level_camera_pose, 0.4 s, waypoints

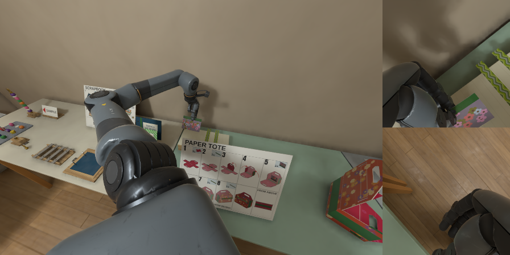R 459 484 -112, 12 66 74, 3 75 -67, 28, tips 17 25 124, 26 69 124, 6 69 125, -13 40 67. L 13 462 582, -10 93 -36, -24 -38 -89, 0, tips 16 -39 123, 24 -51 125, 6 -51 124, -14 -43 56. Base. Head 65 43. Camera 659, 0 68 73, 100 0 0
R615621222512566574503575433028t500500500i500500500m500500500r500500500 L503616396490593464476462411000t500500500i500500500m500500500r500500500 B500500500 E500500

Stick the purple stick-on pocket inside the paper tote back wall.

R615620222512566574503575433028t500501499 L503615395t501490497i500506498m500503498
